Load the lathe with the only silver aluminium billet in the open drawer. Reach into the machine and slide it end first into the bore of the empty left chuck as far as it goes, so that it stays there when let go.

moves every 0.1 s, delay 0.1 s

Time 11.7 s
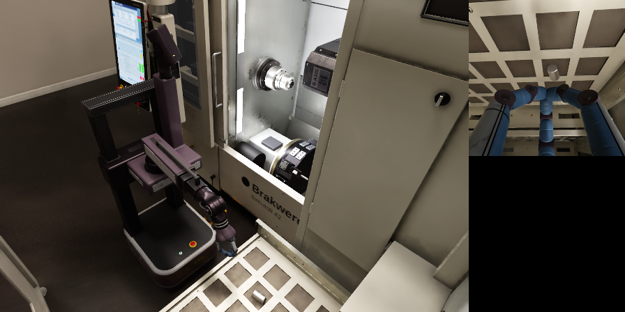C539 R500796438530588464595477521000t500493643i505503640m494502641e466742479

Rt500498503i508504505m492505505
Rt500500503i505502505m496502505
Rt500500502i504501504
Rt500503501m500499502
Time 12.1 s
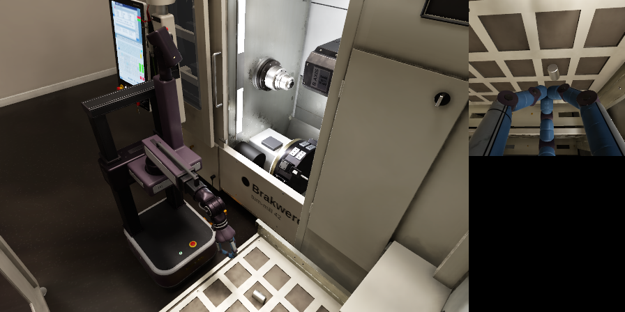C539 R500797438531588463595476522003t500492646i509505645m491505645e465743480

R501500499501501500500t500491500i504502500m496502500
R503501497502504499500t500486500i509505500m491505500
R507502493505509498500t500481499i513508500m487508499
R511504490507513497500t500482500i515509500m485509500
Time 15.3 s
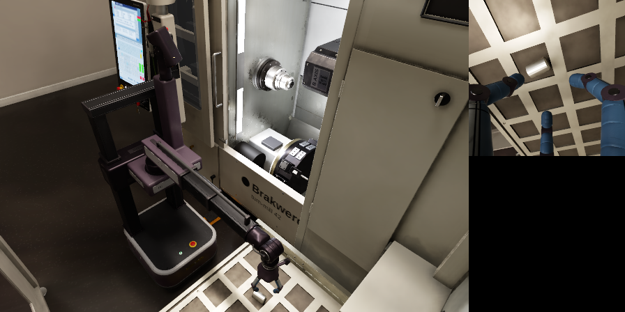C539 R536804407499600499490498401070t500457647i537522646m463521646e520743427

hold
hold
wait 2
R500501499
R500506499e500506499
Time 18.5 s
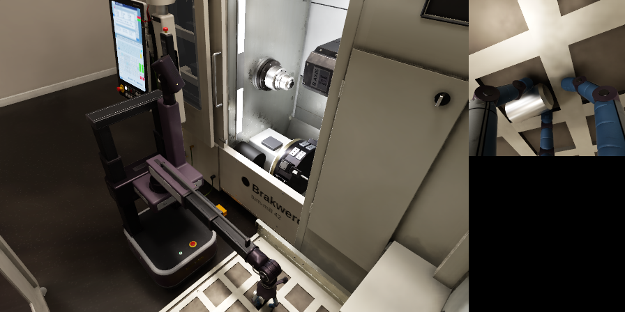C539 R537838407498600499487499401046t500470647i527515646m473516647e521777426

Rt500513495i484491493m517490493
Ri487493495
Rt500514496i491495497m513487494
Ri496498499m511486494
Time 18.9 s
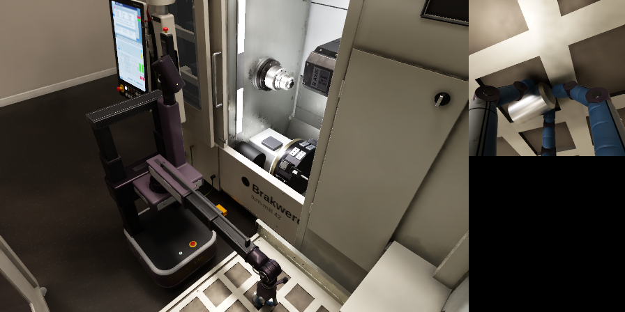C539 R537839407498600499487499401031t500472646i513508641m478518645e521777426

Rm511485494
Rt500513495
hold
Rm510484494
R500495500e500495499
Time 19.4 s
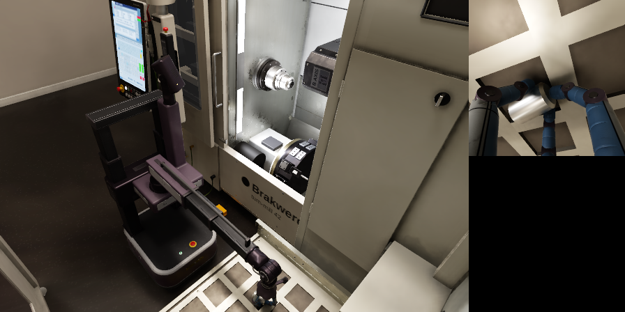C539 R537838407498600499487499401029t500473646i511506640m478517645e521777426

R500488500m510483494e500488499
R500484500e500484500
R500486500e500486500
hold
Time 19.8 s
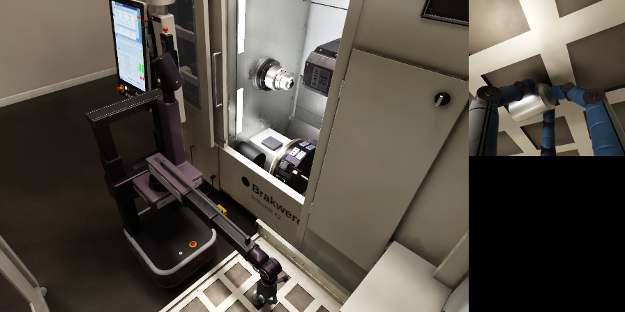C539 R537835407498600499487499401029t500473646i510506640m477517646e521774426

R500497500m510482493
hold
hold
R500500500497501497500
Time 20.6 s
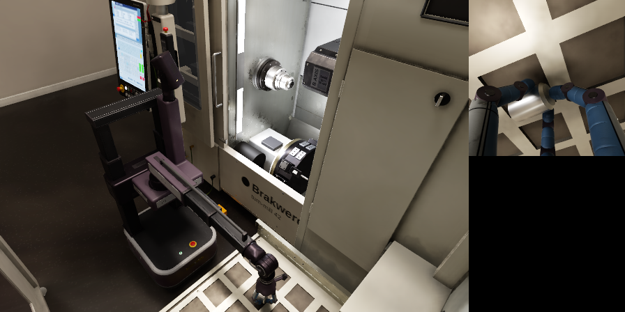C539 R537833406508599488484489402029t500472646i510506640m476516646e516772432

R500489499484504485500m510482494
R500486499484504484500
R499483501484503484500
R497480502484503484500
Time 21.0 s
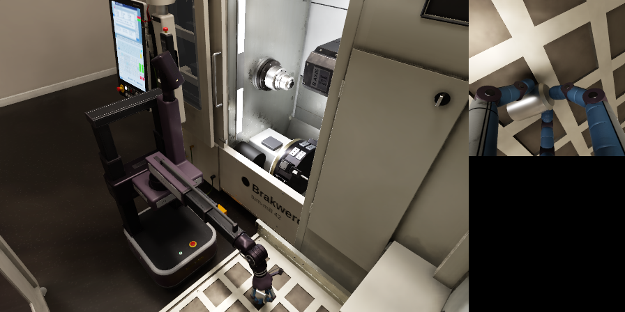C539 R538829405523593470476475406030t500472646i510506640m475515647e508772440

R497478502484503484500
R496475504485502484500
R495472505485502484500
R494469507485502484500
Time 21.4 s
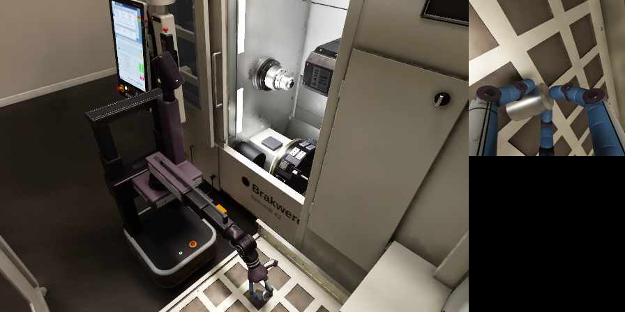C539 R537820405539579452467463413030t500472646i510506640m474515647e498772452

R493467509485502483500
R492466511485502483500
R490464513485501483500m514484492
R489462515485501483500
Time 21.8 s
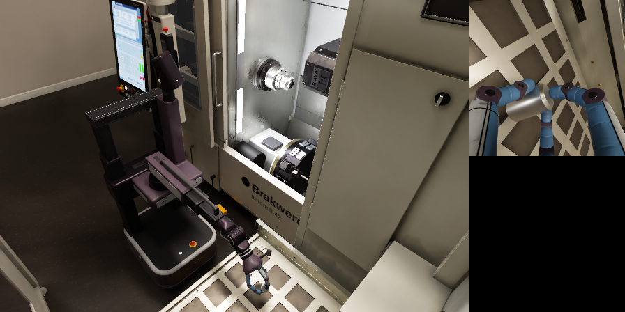C539 R535808408552559438457456421030t500472646i510506640m474514647e487772463

R488461516486500483500
R489466515488500485500
R491473512491500489500
R494484507494500494500
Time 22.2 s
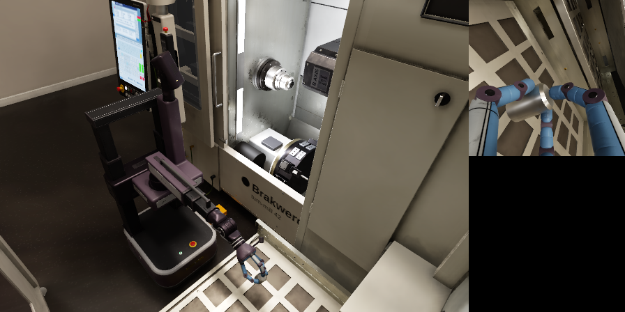C539 R531794414561537430447453429030t500472646i510506640m474514647e477772474

R498493503497500497500
R499498501
hold
hold
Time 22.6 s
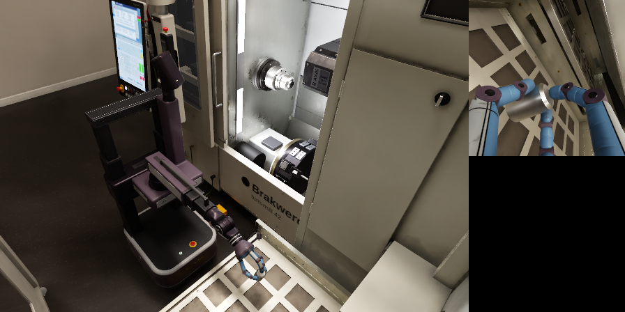C539 R530791415563532429445453431030t500472646i510506640m474514647e475772477

R500502500
R500506500e500507500
R500513500e500514500
R500520500e501520500
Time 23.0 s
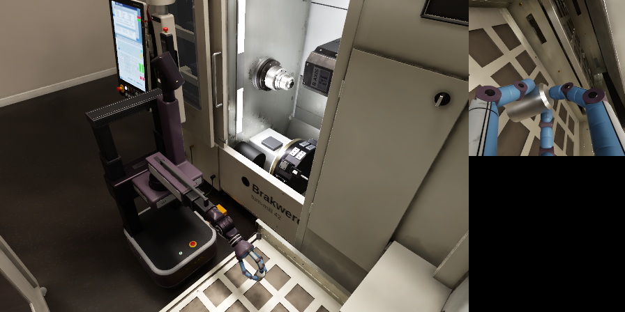C539 R530793415563532429445453431030t500472646i510506640m474514647e475773477

R500527500e501524499
R500533500e501526499
R500533500e501527499
R500531500e501527500
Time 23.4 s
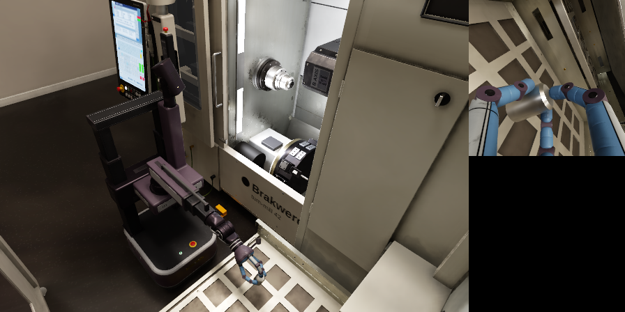C539 R530804415562533429446453430030t500472646i510506640m474514647e475783477

R500529500e500526500
R500530500t500513495m515485492e500526500
R500529500e500526500
R500529500e500526500
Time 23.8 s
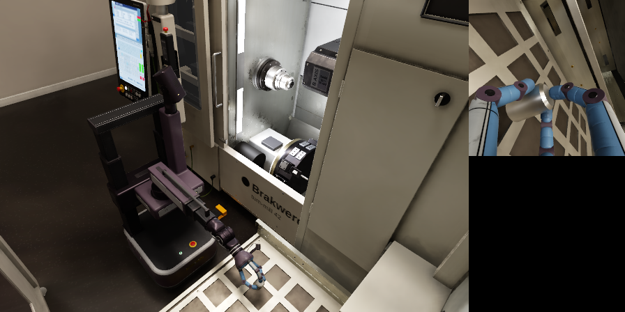C539 R530813415562533429446453430030t500472646i510506640m474515647e475791477

R500529500e500526500
R500529500e500526500
R500529500e500526500
R500526500e500526501
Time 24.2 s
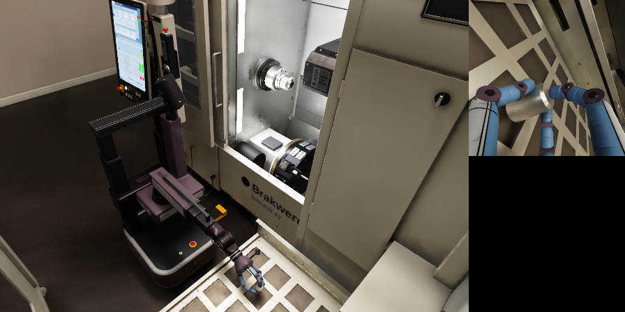C539 R530824415562533429446453430030t500472646i510506640m474515647e475803477

R500521500e499525501
R500514500e499517501
hold
R499501500
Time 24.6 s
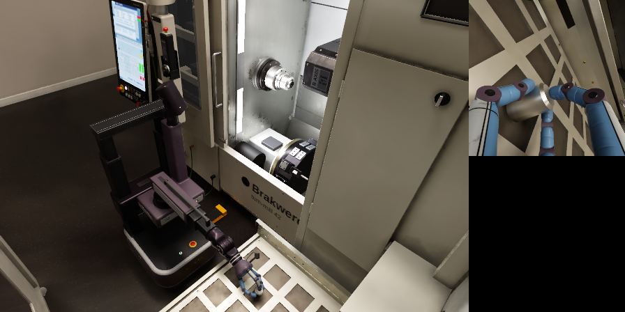C539 R530829415563531429445453431030t500473646i510506640m475515647e475810477

hold
hold
R500500500
hold
Rt500507498m508492496
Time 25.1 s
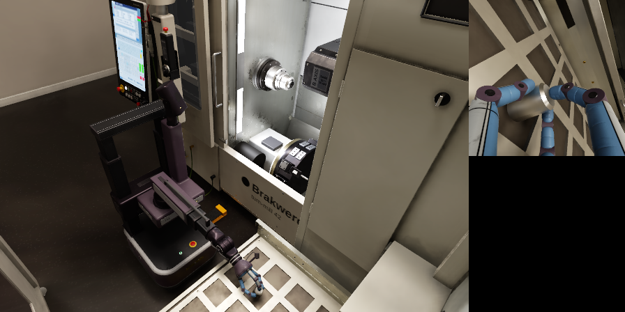C539 R530829415563531429445453431030t500473646i510506640m475516646e475810477

Rt500501500m501499500
Rt500499500i501500500m499500500
Rt500498500i502501500m499500500
R500501499m499500500
hold
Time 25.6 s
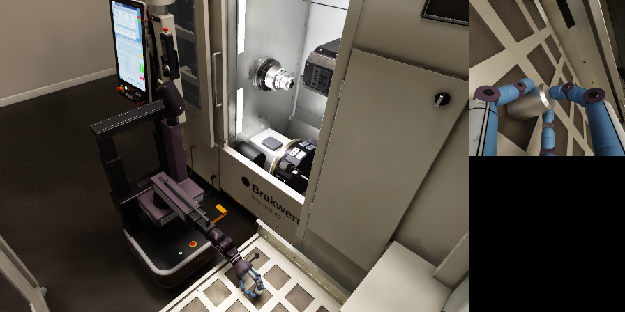C539 R530829415563532429445453431034t500470647i511507640m474517647e475810477

Rt500497500i503502501m497501500
Ri511506504m498500500
Ri513507505
Ri512507505
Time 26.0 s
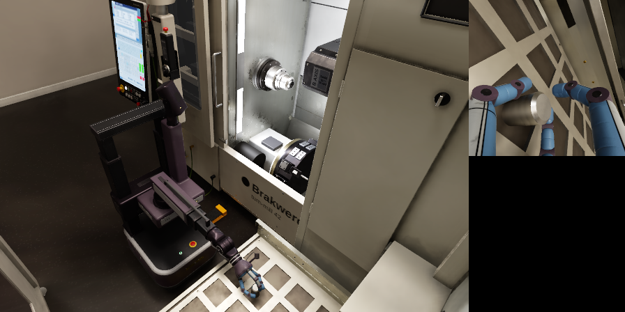C539 R530830415563532429445453431043t500467647i520511643m472517647e475810477

Rt500497500i511506503m497501500
Rt500491500i512507502m492504500
Rt500490500i511506501m492504500
Rt500493500
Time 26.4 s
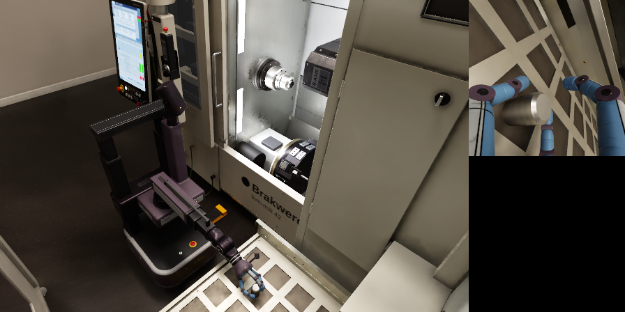C539 R530830415563532429445453431062t500460647i533519647m466520647e475810477

hold
Ri502501500
Rm499500500
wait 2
R500499500
R500495500e500495500
R500488500e500488500
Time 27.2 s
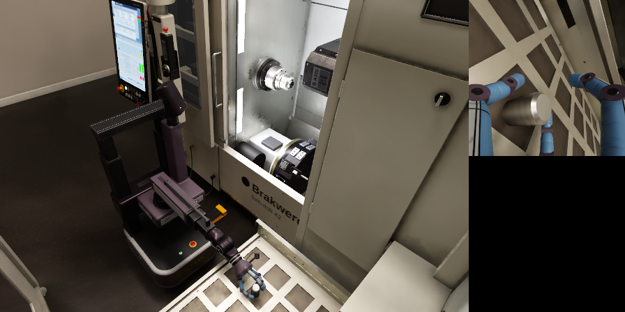C539 R530830415563532429445453431069t500457647i537521647m463521647e475810477

R500481500e501481500
R500475500e500477501
R500470500e500474501
R500467500e500473501
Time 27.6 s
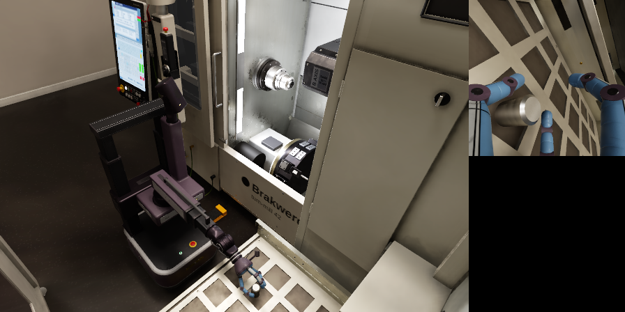C539 R530824415563532429445453431069t500457647i537521647m463521647e475804477

R500468500e500473501
R500469500e500474501
R500470500e500474501
R500471500e500474500
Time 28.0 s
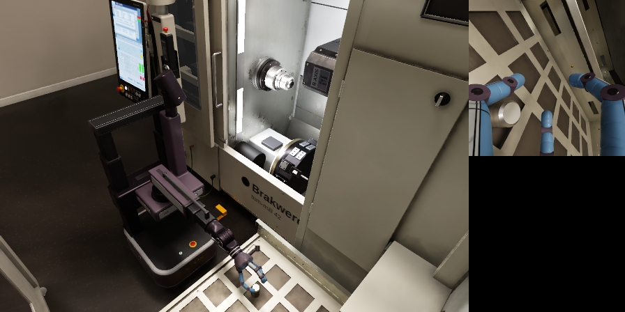C539 R530813415563530428445452431069t500457647i537521647m463521647e475794477

R500471500e500474500
R500472500e500474500
R500471500e500474500
R500471500e500474500
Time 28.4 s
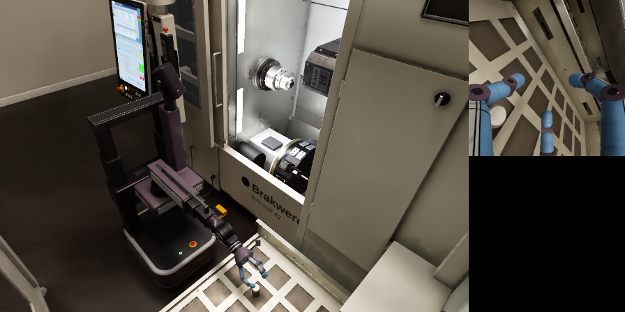C539 R530803415563530429445453431069t500457647i537521647m463521647e475784477

R500470500e500474500
R500470500e500474500
R500471500e500474500
R500475500e501474500
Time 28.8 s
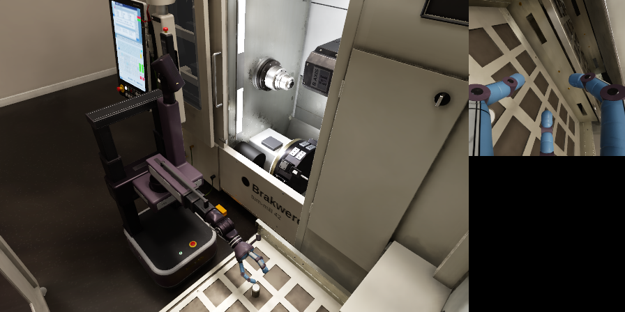C539 R530793415563530428445453431069t500457647i537521647m463521647e475774477

R500480500e501476499
R500487500e501485499
hold
hold
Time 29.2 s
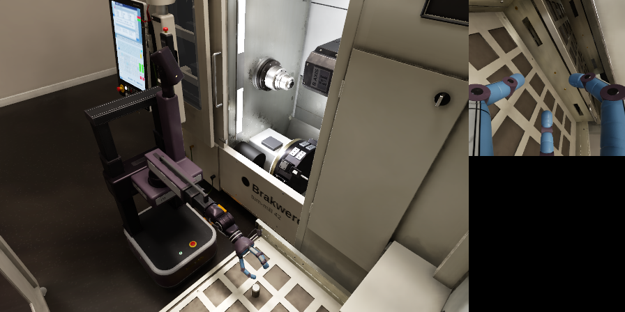C539 R530785415563532429445453431069t500457647i537521647m463521647e475766477

hold
R501503499499499504500t500501500i498499500m502499500
R501506499497498508500t500508499i490494498m510494498
R501510498495496513500t500502500i498499500m502499500
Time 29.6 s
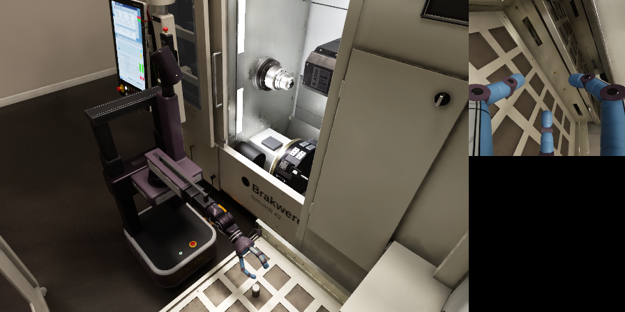C539 R530786415562533429448450431064t500459647i535520647m466520647e475766477

R501512498494494516500t500508499i490495498m510494498
R501514497493492519500t500498501i503502501m497502501
R501514497493492519500t500498500
R501514497493491519500
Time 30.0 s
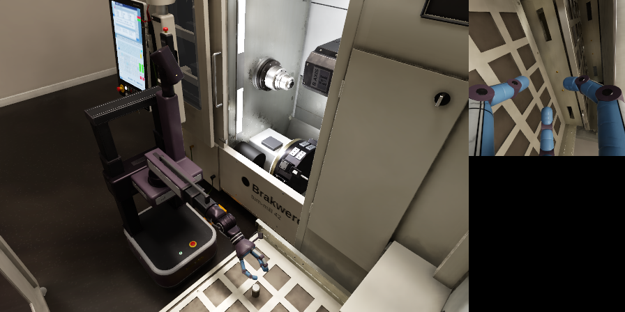C539 R531790414560540431464436432056t500463647i530518646m470517646e476766475

R501514498493491519500
R500514498494491519500
R500514499494491519500
R500514499494490519500
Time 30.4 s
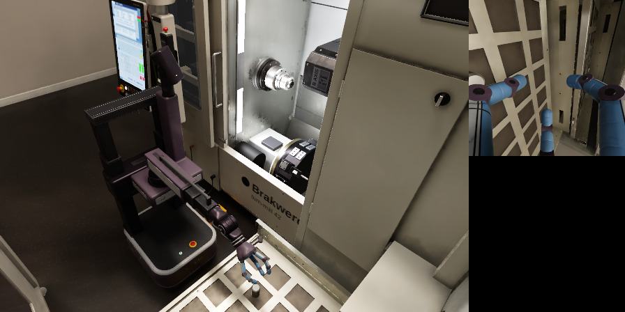C539 R531795413557548434488425435063t500460646i534520647m466520647e478766473

R500514499494489519500
R500513500494489518500
R500513500495488518500
R500513500495488518500
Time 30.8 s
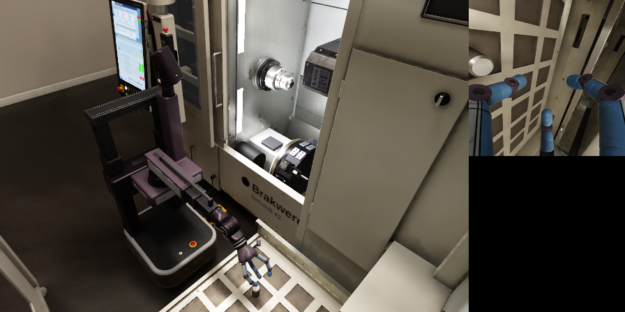C539 R531800413554556437515420441063t500460646i534520647m466520647e480766470

R499513500495488518500
R499512500495487517500
R499512501496487517500
R499512501496486517500
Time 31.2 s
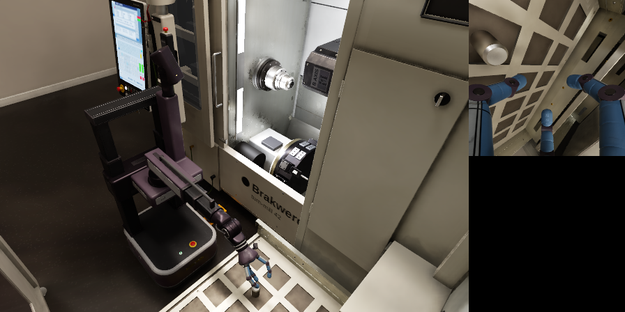C539 R530805413550565442544424452063t500460646i534520647m466520647e483766467

R499512501496486516500
R499511501496486516500
R498511501496485516500
R498511502496485516500
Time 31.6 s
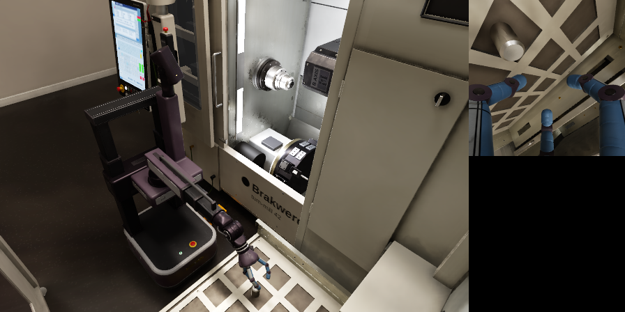C539 R530809414546571447564432464063t500460646i534520647m466520647e484766465

R498511502497484515500
R498510502497484515500
R498510502497484515500
R498510503497484514500
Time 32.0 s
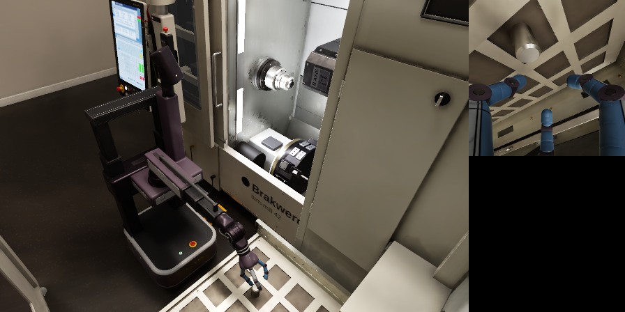C539 R529813415542577452581445482063t500460646i534520647m466520647e486766463

R498510503498484514500
R498509503498483514500
R497508503499483514500
R497508503499482513500
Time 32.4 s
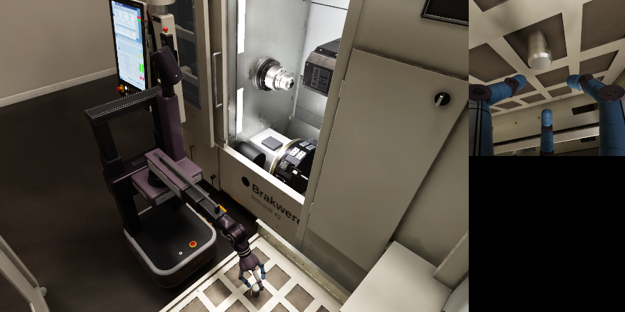C539 R528817416536584459592462504063t500460646i534520647m466520647e489766460

R497508503499483512500
R498506503499485510500
R499505503499489508500
R499503502500493505500
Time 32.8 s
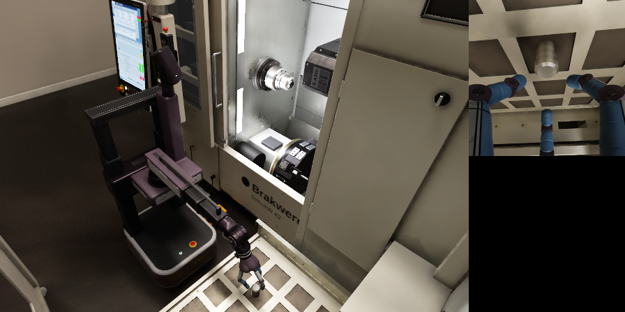C539 R527819417532587464594474521063t500460646i534520647m466520647e490766458

hold
hold
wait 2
R500505500e500505500
R500513500e500513500
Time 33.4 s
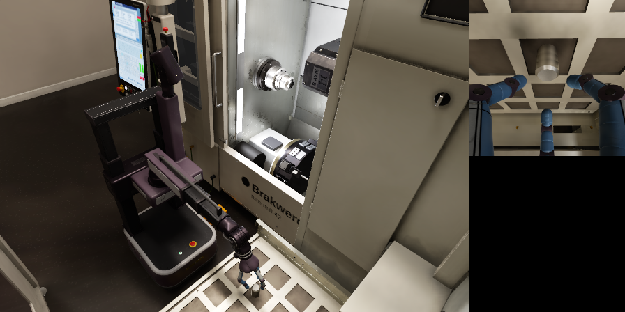C539 R527820418531589465594477525063t500460646i534520647m466520647e491766458

R500523500e501521499
R500528500e501526499
R500528500e500527500
R500523500e499524501
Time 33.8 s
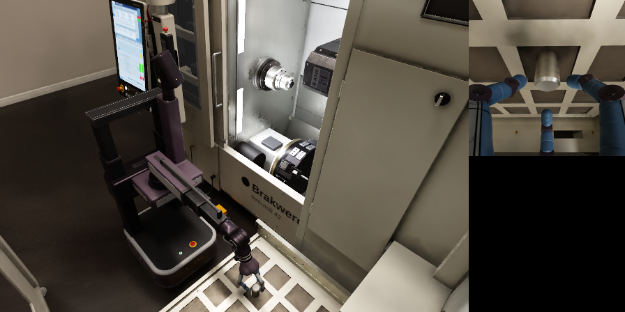C539 R527826418531589466594477525063t500460646i534520647m466520647e491772457

R500514500e499514501
hold
hold
hold
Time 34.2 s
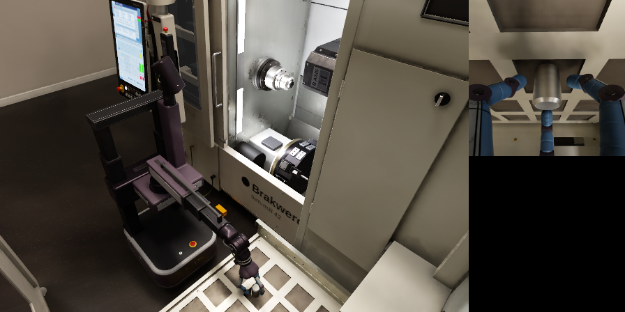C539 R527833418531589465594477525063t500460646i534520647m466520647e491778458

Rt500504501i496497500m504497500
Ri495497500m505497500
Rt500505500
Rt500506500i495497500m505497500
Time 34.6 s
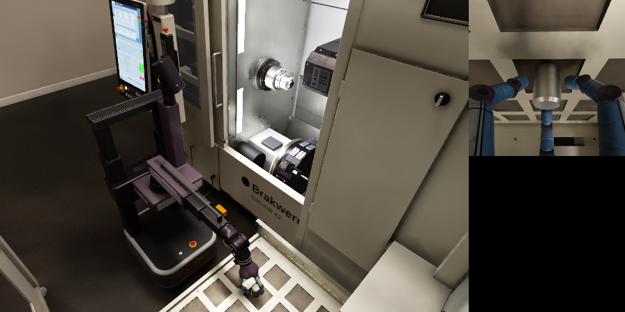C539 R527832418531589465594477525055t500463647i531518647m469518647e491778458

Rt500506500i495497500m505497500
Rt500506500i495497500m505497500
Rt500506500i495497500m505497500
Rt500506500i495497500m501500500
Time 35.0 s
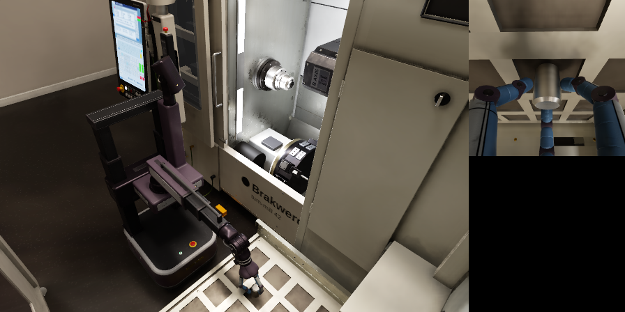C539 R527833418531589465594477525043t500470647i525514647m474515647e491778458

Rt500506500i499500500
Rt500503499i495498498m506497498
Rt500511495i485491493m517490493
Rt500517492i477486488m525485488
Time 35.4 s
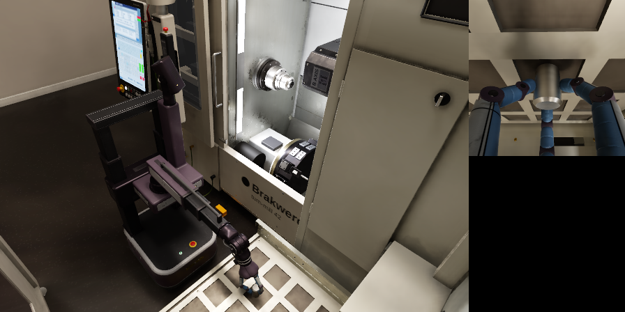C539 R527833418531589466594477525039t500474647i524514647m475515647e491778458

Rt500519491i475485486m526485486
hold
Rt500519491i475485486
Ri474485486
Rt500520491i474485485m526485486
Ri473485485
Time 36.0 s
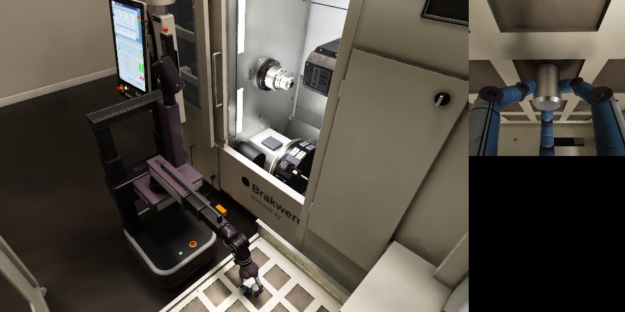C539 R527833418531589466594477525036t500475646i523513646m477513646e491778458

R500499500t500520490i473484484m527485485
R500496500e500496501
R500490500e500491501
R500484500e500484501
R500478500e500479501
